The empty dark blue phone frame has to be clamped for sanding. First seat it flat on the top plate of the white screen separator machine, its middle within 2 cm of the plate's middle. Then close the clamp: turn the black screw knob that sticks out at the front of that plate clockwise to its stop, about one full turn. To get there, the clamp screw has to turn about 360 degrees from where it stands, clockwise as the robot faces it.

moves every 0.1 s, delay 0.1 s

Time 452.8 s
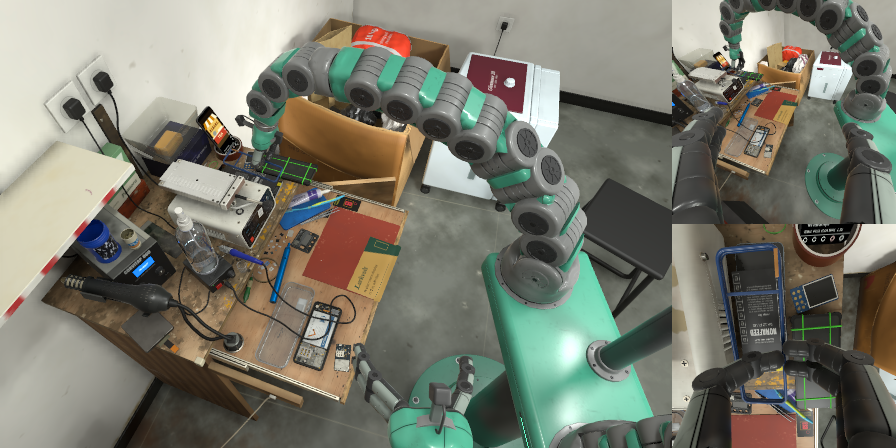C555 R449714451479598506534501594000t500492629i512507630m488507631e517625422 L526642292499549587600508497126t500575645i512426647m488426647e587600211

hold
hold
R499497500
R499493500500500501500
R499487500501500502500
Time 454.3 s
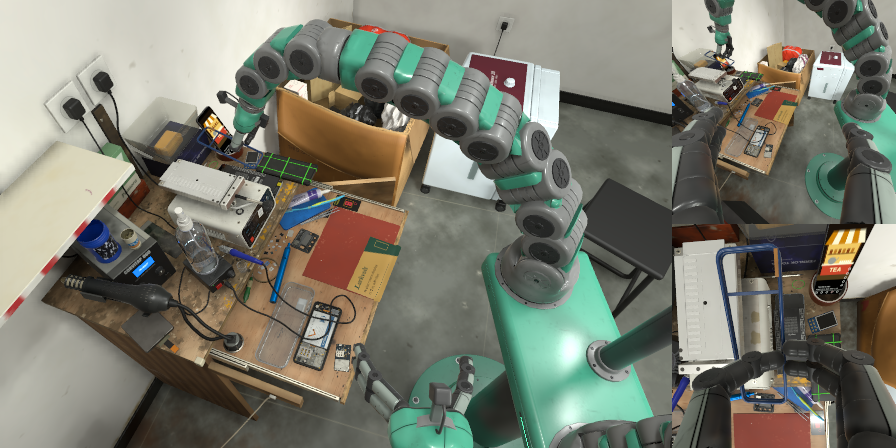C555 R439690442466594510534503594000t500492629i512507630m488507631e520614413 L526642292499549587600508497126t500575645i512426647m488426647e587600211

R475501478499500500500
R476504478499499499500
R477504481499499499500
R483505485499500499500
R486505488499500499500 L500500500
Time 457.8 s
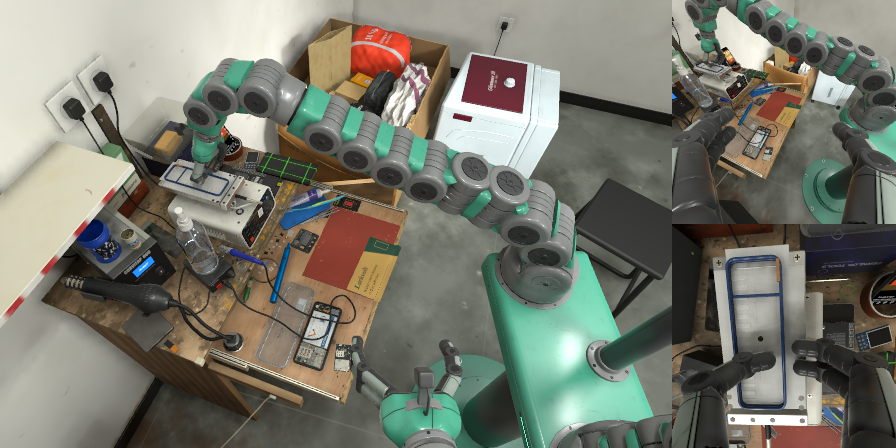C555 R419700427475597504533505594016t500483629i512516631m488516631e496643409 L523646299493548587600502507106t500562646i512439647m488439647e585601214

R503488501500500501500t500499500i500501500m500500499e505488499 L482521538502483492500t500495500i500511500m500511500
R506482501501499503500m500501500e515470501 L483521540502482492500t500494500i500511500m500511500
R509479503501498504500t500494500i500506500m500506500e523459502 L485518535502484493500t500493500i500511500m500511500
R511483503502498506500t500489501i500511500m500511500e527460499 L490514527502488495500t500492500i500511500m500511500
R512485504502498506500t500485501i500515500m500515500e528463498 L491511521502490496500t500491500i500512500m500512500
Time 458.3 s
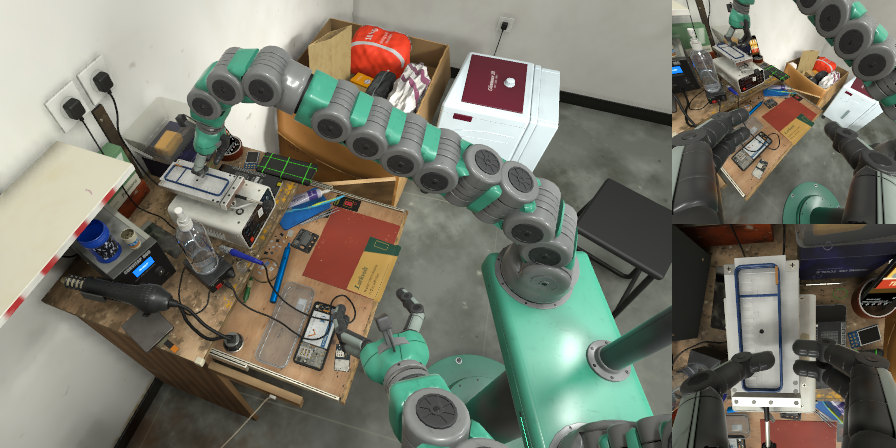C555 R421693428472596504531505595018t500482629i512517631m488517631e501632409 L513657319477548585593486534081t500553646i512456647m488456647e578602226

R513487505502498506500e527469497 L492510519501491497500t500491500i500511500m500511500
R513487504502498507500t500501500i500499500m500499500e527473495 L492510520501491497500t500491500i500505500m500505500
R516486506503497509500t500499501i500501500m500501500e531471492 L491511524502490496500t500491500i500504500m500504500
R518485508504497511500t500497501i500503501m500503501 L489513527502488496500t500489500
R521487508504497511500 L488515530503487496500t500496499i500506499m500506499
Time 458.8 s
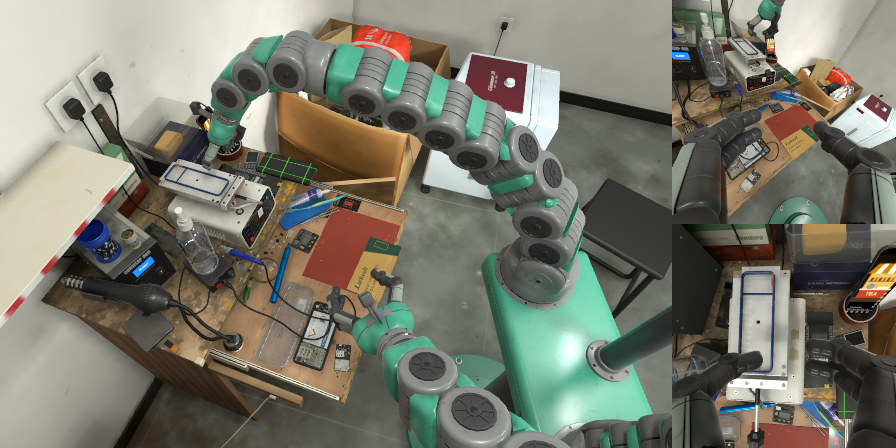C555 R428686430459591507527505596040t500471630i512528631m488528631e517615407 L508663331467548581585478548055t500540646i512468647m488468647e573603234

R524486508504496512500 L488516534503486495500i500501500m500501500
R527485510505496513500e538477491 L487517537504485495500t500497500i500501500m500501500
R531486514505496513500e541479497 L485518540505483496500i500498500m500498500
R533488516505496511500 L484520542505482496500i500499500m500499500
R530490511503497508500 L484522543505482497500
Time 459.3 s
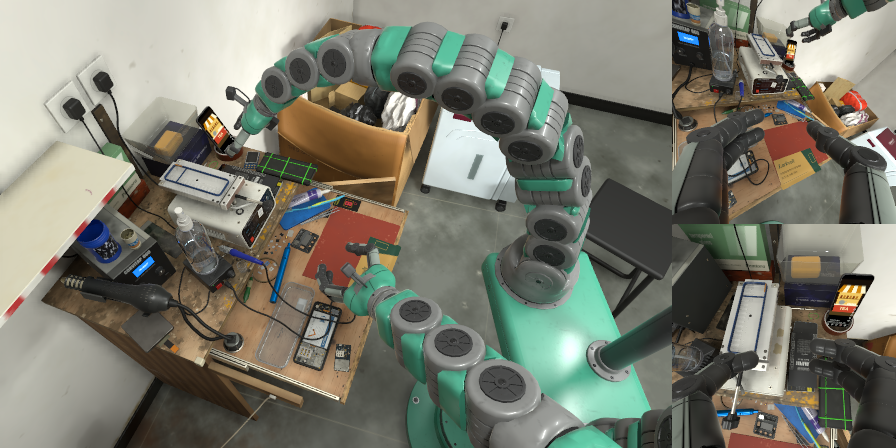C555 R441678436437577511519502598049t500466631i512533632m488533632e537601403 L500672349452546574568467565045t500533646i512470647m488470647e562610249

R524494509502498505500 L484522542506482498500e474532544
R516496507 L484522542507481498500e479528552
R510499504501500500500 L483522541508481499500e483524559
R504498502500500500500 L482522541509482501500e486522564
R501499501 L482520539510482503500e491520568
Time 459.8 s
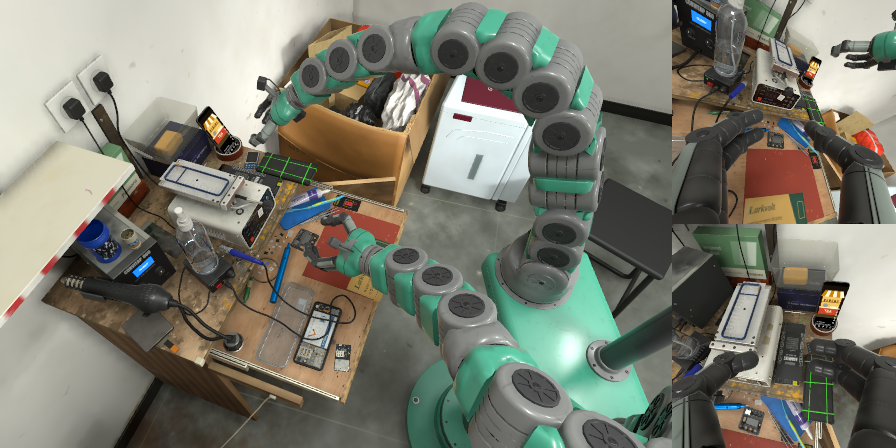C555 R452675441430570511516500599050t500466631i512533632m488533632e552596409 L491684371433543561543455578045t500531646i512470647m488470647e549624274

L481521537511483504500e495522570
R500500500 L480519535512484506500e496529565
L481520532513485507500e498534562
L481519529514486508500e501535559
L481517524514488509500e502534556
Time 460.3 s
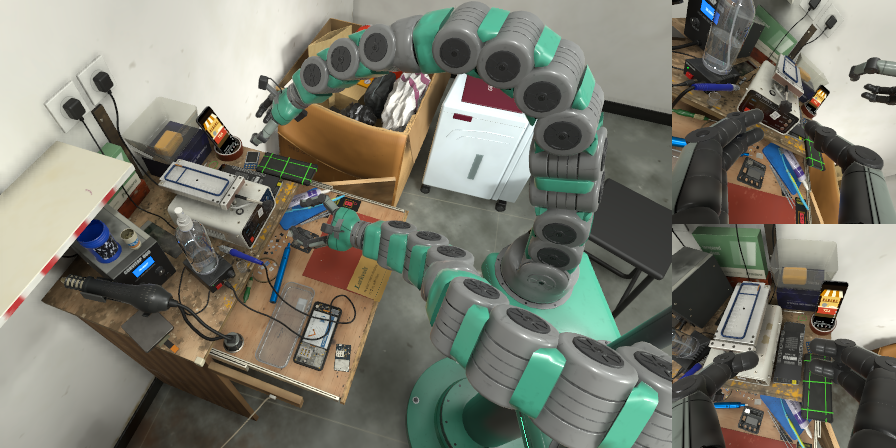C555 R453674441430571511516500599050t500466631i512533632m488533632e552596409 L480695390416527547524441577045t500531646i512470647m488470647e545637308

L483517520514490509500e503535550
L484512514513493509500e502533537
L488510510511495507500
L491506505508497506500
L495503503505498504500
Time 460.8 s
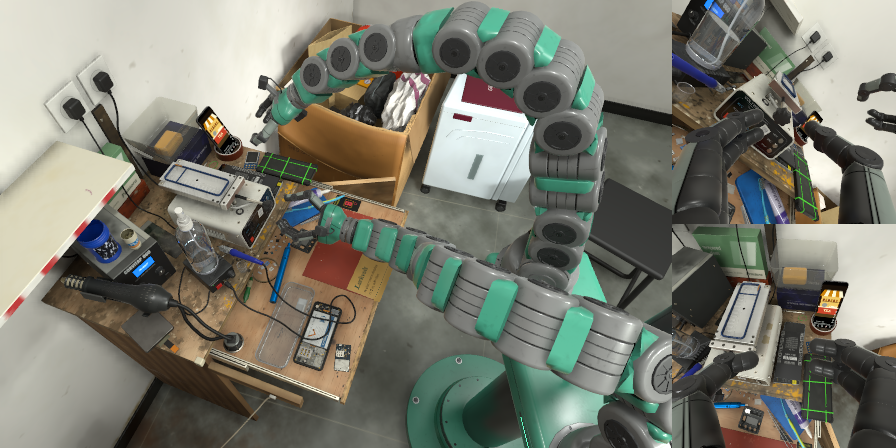C555 R452674441430571511516500599050t500466631i512533632m488533632e552596409 L470702399407505538522427565045t500531646i512470647m488470647e546653330

L498502501
hold
hold
hold
L497501502t500498500i500501500m500501500
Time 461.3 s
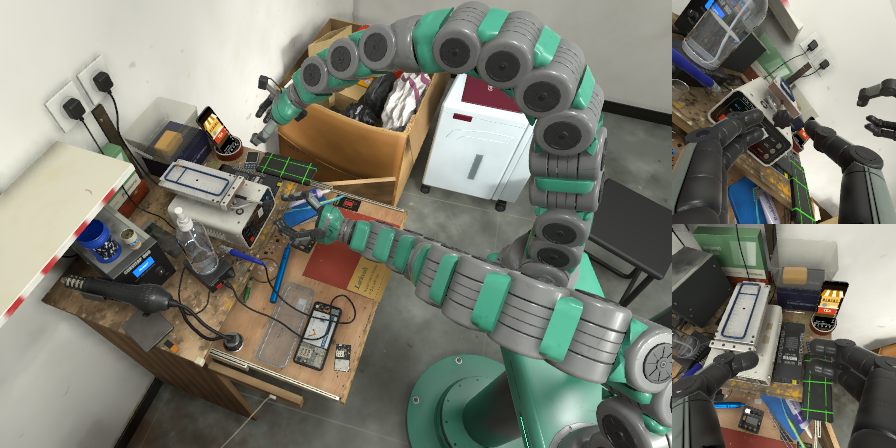C555 R452674441430571511516500599050t500466631i512533632m488533632e552596409 L469703399407500536524425562045t500531646i512470647m488470647e546657332

L493503505t500494498i500504499m500504499
L489504507t500497500i500502500m500502500
L486503508500499500500t500496499i500503499m500503499
L486501506t500492498i500507499m500507499
L489500505t500499500i500501500m500501500
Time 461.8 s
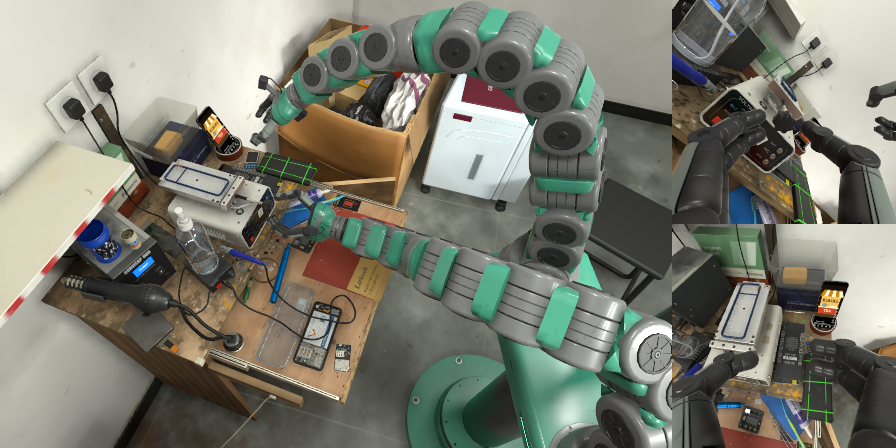C555 R452674441430571511516500599050t500466631i512533632m488533632e552596409 L464704403406500535523425562037t500527645i512473646m488473646e547659336

L492499503t500495499i500504500m500504500
L495499501t500499502i500502501m500502501
L498500500t500493501i500508501m500508501
Lt500492501i500511501m500511501
Lt500495498i500504499m500504499
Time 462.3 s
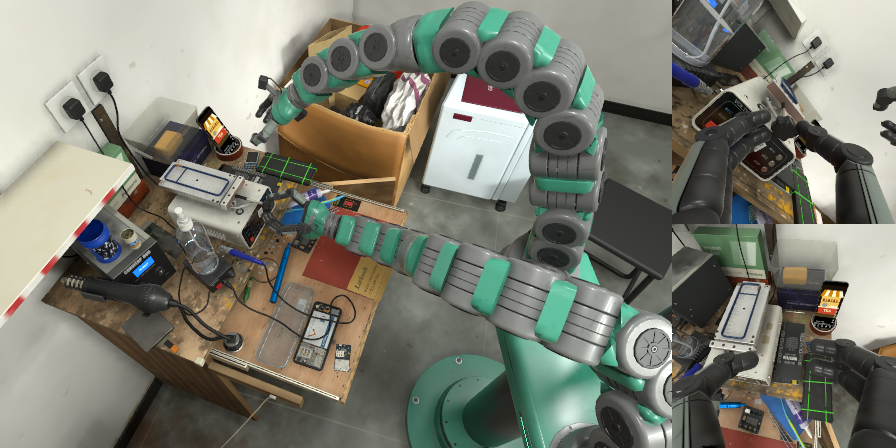C555 R452674441430571511516500599050t500466631i512533632m488533632e552596409 L460704404406500535523425562024t500521646i512479647m488479647e546660339

Lt500491496i500505497m500506497
Lt500486493i500506496m500509495
L500501500t500488495i500505498m500508497
L500501500498500501500t500487495i500504499m500509497
L501501499489500504500t500488495
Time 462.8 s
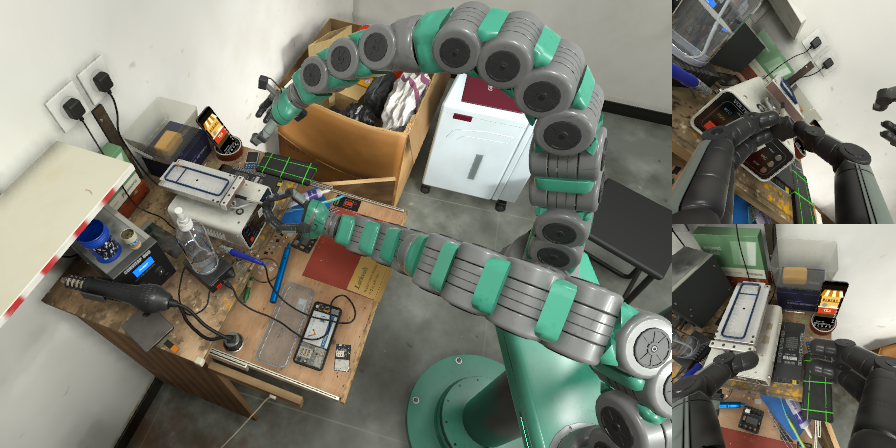C555 R452674441430571511516500599050t500466631i512533632m488533632e552596409 L460704404406500535524425562017t500518645i512487644m488481646e547660339

L501501499478500508500t500485494i500505498m500512496
L500501500466500513500
L500502499457500516500
L500502499453500517500
L500502499452500518500i500504499
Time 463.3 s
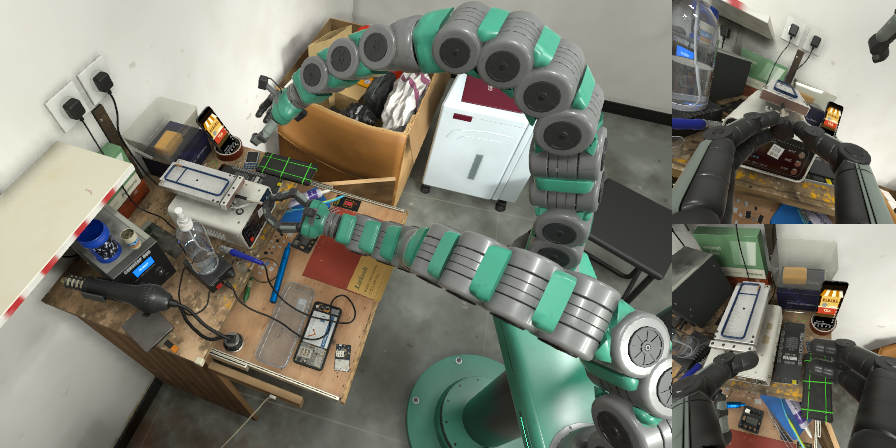C555 R453674441430571511516500599050t500466631i512533632m488533632e552596409 L460704404406500535534475591016t500518645i512488644m488482646e546657342

L500502498452500518500
L500501498452500518500
L500501497452500518500
L499501497453499518500
L499500497452499518500
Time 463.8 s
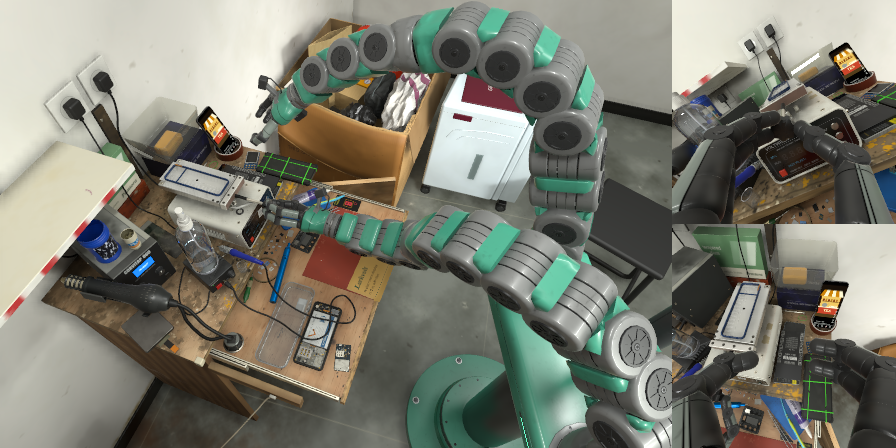C555 R452674441430571511516500599050t500466631i512533632m488533632e552596409 L461704405407499536527564572016t500519645i512488644m488482646e548654349

L499500497452499517500
L499499496453499518500
L499499496453500518500
L499498497452500518500
L499498497454499518500
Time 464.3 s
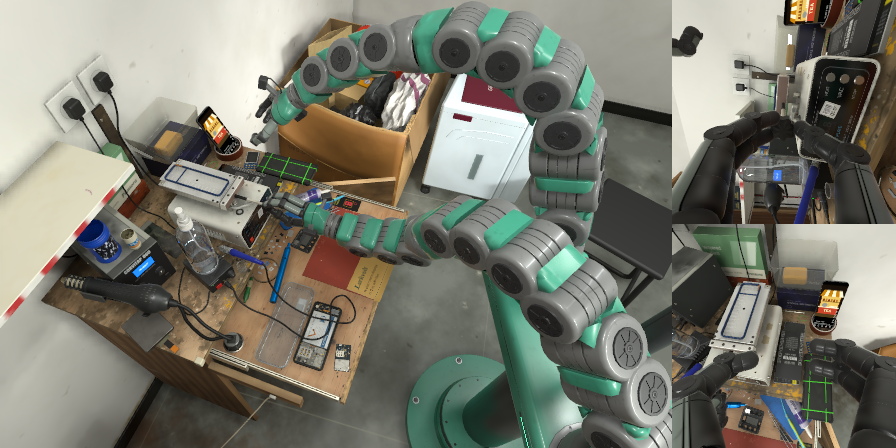C555 R452674441430571511516500599050t500466631i512533632m488533632e552596409 L461705404407500536498600495016t500518645i512488644m488482646e553653355

L499497498458499517500
L499497498463500514500
L499496498471500511500
L499496499480500508500t500489496m500508497
L500496499489500505500t500496499i500501499m500503499
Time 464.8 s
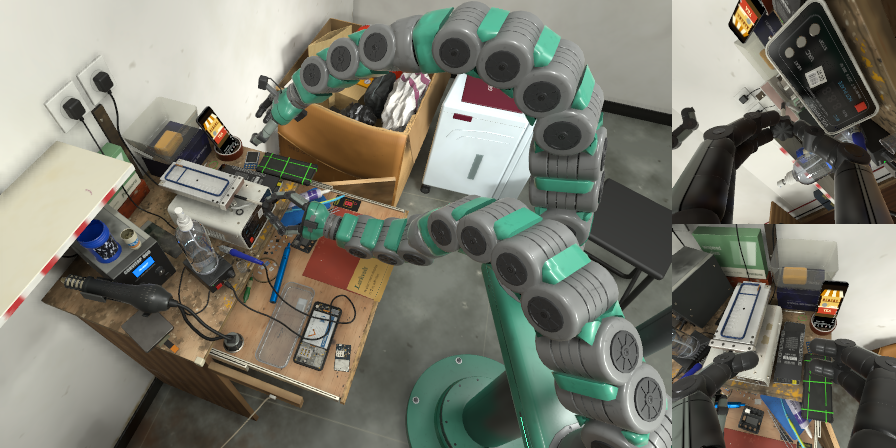C555 R452674441430571511516500599050t500466631i512533632m488533632e552596409 L461705404407500536476572435016t500518645i512488644m488482646e556654357

Lt500501500i500499500m500499500
Lt500501500i500499500m500499500
Lt500502500i500498500m500498500
Lt500502500i500498500m500497500
Lt500504499i500493500m500495500
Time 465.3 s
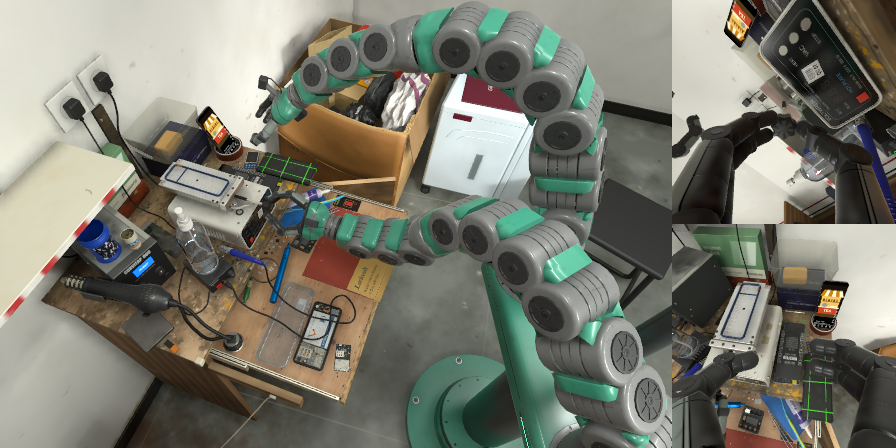C555 R452674441430571511516500599050t500466631i512533632m488533632e552596409 L461704404407500536474567431022t500522645i512485645m488480646e557654358

Lt500505499i500490501
Lt500504500i500489502
Lt500502500i500494501
L500500501501500499500t500500501i500498501m500499500
L500500501507500497500
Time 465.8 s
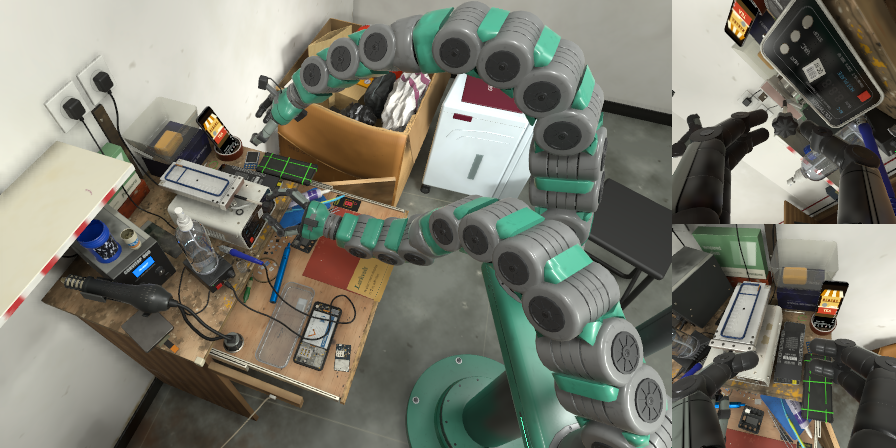C555 R452674441430571511516500599050t500466631i512533632m488533632e552596409 L460704404407500536474567431034t500527645i512474646m488476646e557653357

L500500500515500494500
L500500500524500491500i500501500
L500500500532500488500
L500500500540500485500
L500500500544500483500
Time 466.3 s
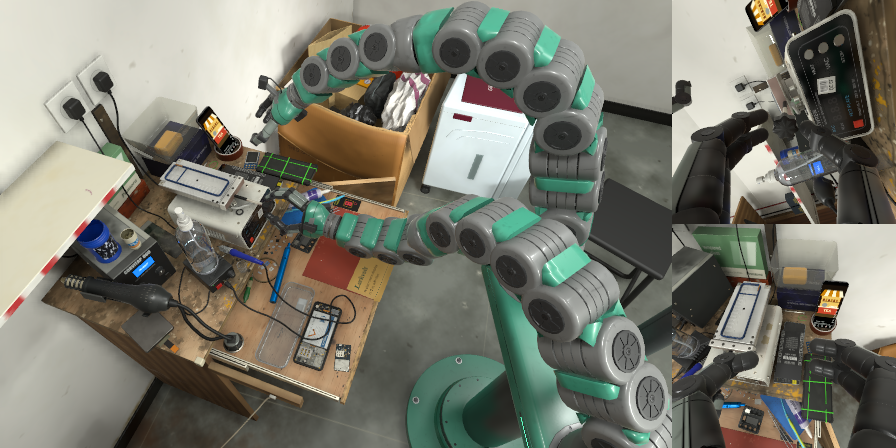C555 R452674441430571511515500599050t500466631i512533632m488533632e552596409 L460704404407500536487593465034t500526646i512475647m488475646e555653357

L500500501546500483500
L500499500547500483500e489500490
L500499500547500482500e489501488
L500500500547500482500
L500501500547500482500
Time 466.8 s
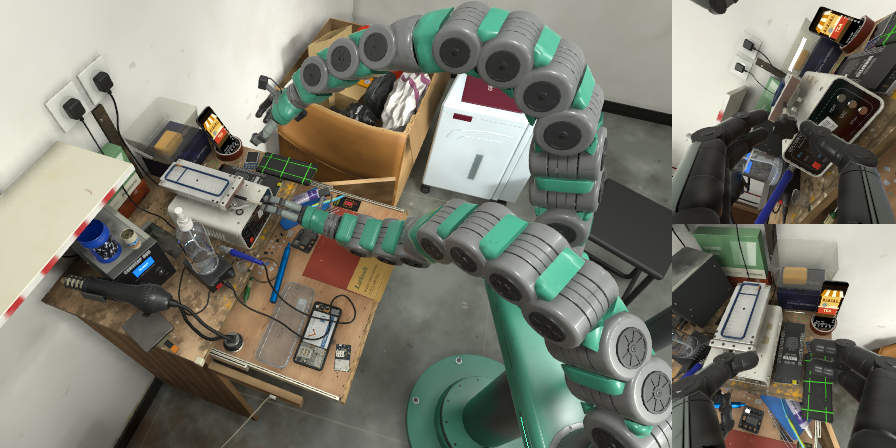C555 R452674441430571511515500599050t500466631i512533632m488533632e552596409 L460704404407500536518586548034t500526646i512475647m488475646e550652352

L500500500547500483500
L500500500547500483500
L500500500547500482500
L501500500547500482500
L501501500547500482500
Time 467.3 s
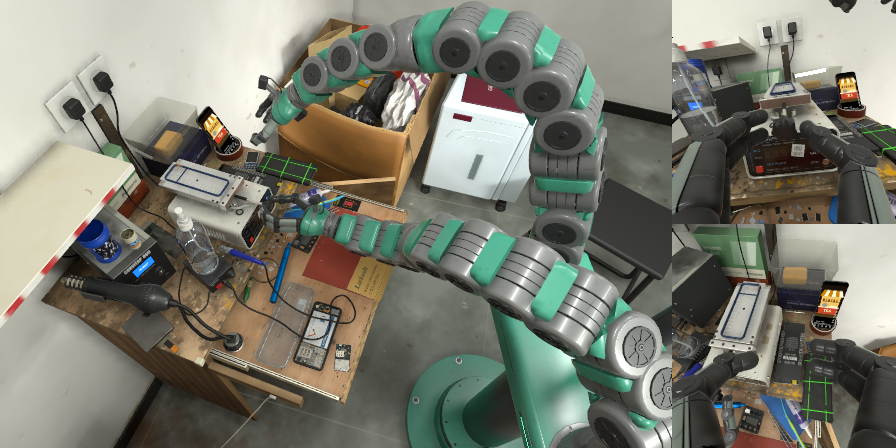C555 R452674441430571511515500599050t500466631i512533632m488533632e552596409 L460704404406500535535509593034t500526646i512475647m488475646e547655346

L501502500547500482500
L500501500545500483500
L500501500538500486500
L500500500529500490500
L500500500516500494500
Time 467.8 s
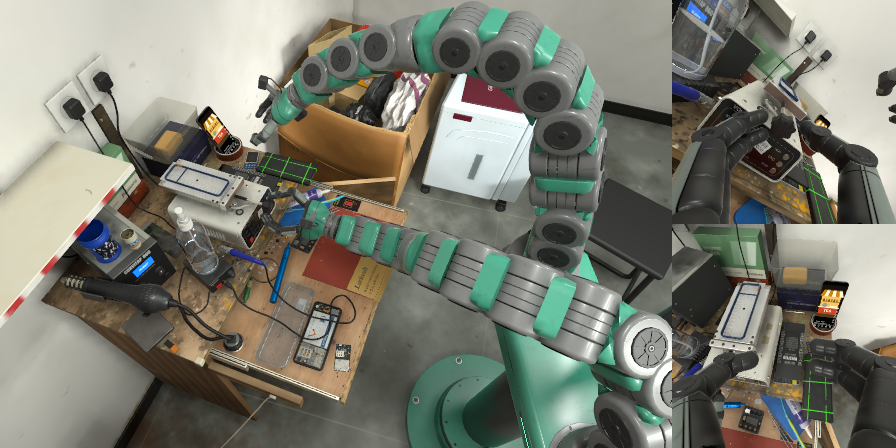C555 R452674441430571511515500599050t500466631i512533632m488533632e552596409 L460704404406500535526432569034t500526646i512475647m488475646e546659340

hold
hold
Lt500497500i500503500m500502500
Lt500491500i500508500m500508500
Lt500489500i500512500m500511500
Lt500497499i500502500m500502500
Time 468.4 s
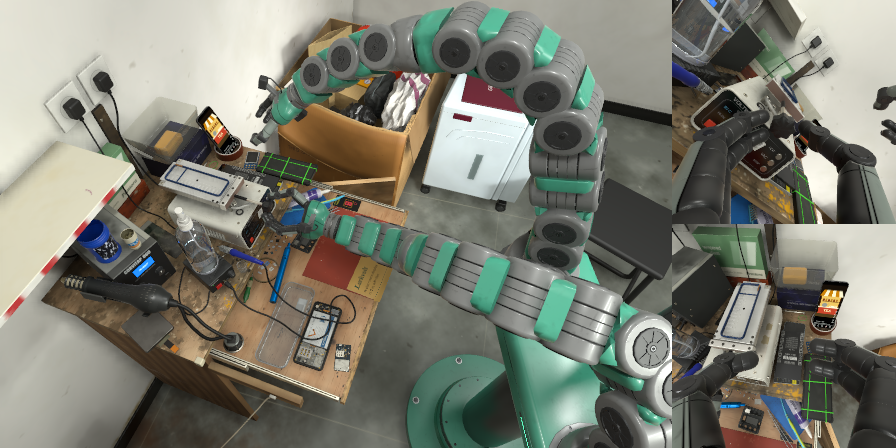C555 R452674441430571511516500599050t500466631i512533632m488533632e552596409 L460704404407500535524426562029t500523646i512478647m488477646e546659339

Lt500492497i500506498m500505498
Lt500487494i500508496m500509496
L500500500499500501500t500484494i500511496m500511496
L500500500490500504500t500486494
L500500499478500508500i500510497m500511497
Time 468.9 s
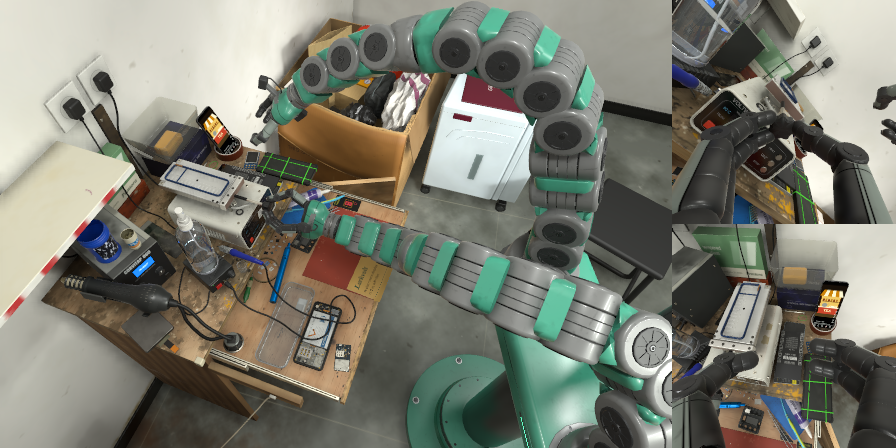C555 R452674441430571511516500599050t500466631i512533632m488533632e552596409 L460704404406500535525427564016t500516645i512484646m488483645e546660339

L500500499466500513500t500486494
L500500499457500516500
L500500499454500518500
L500500499453500518500
L500499499453500518500
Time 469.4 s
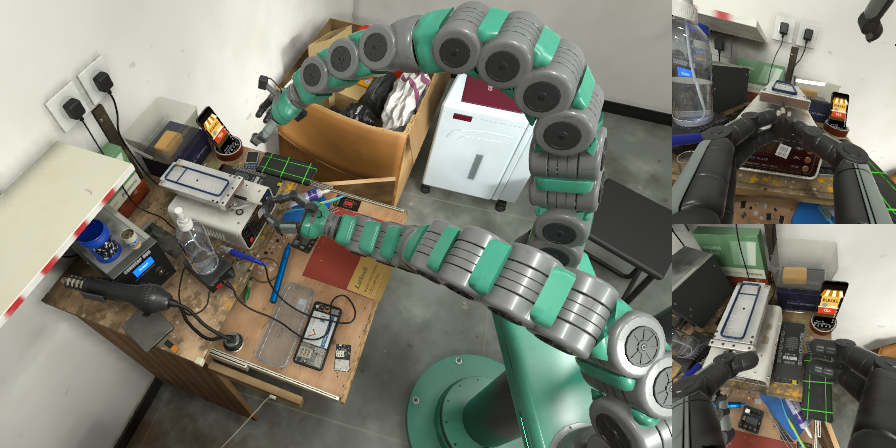C555 R452674441430571511516500599050t500466631i512533632m488533632e552596409 L460704404407499536536494593016t500517645i512485646m488484646e546656344

L500499499453500518500
L500499499452500518500
L500498499452499518500
L500498500453500518500
L500498500453500518500
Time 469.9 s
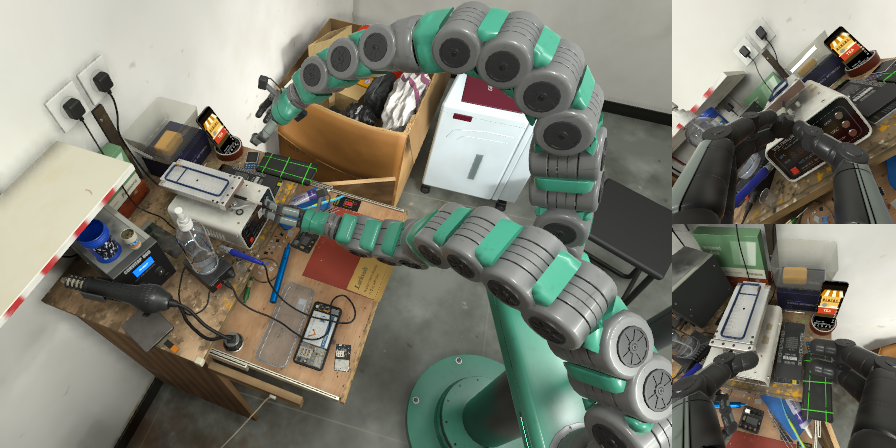C555 R452674441430571511516500599050t500466631i512533632m488533632e552596409 L460705404406500535522577560016t500517645i512485646m488484646e549653350

L500498500453500518500
L500497500453500518500
L500497500453500518500
L500497500454500518500
L500498500459500516500
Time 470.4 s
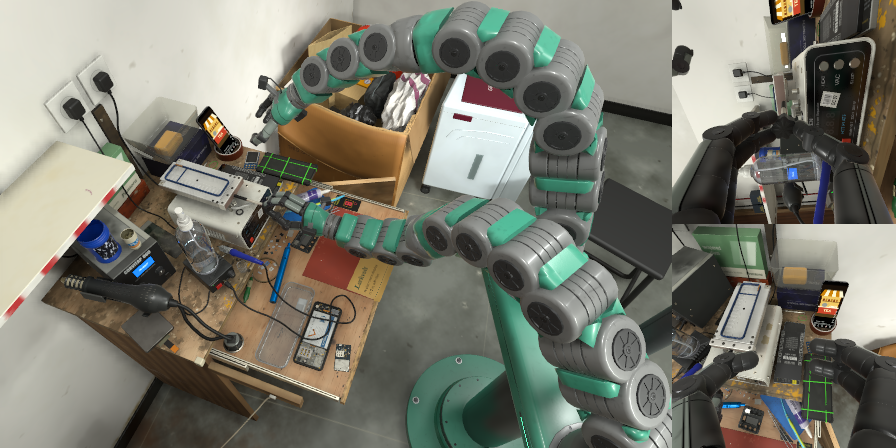C555 R452674441430571511516500599050t500466631i512533632m488533632e552596409 L460705404407500536491597477016t500518645i512485646m488485646e554653356

L501498500464500514500
L501498500472500510500
L500498501480500507500
L500498500489500504500m500507497
L501498500496500502500
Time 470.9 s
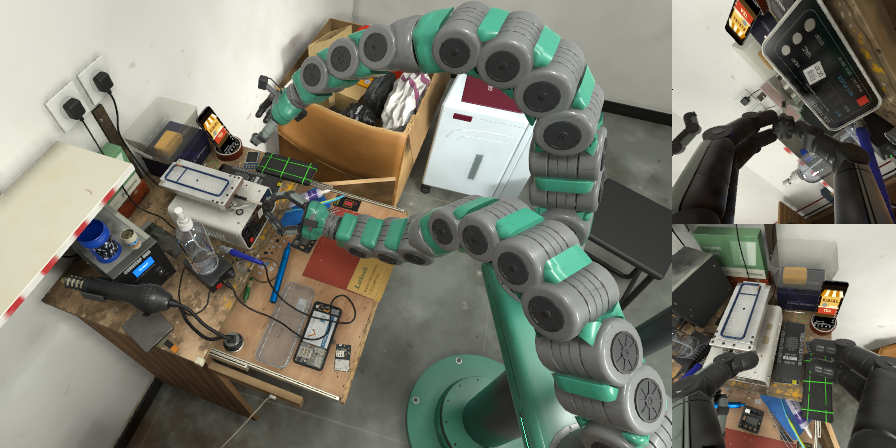C555 R452674441430571511516500599050t500466631i512533632m488533632e552596409 L460705404406500535474569432016t500518645i512485646m488486646e557654358

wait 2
Lt500492497i500505498m500503499
Lt500499500i500500501m500500501
Lt500501500i500499500m500499500
L500499500t500501500i500498500m500498500
Lt500500499i500497499m500497499
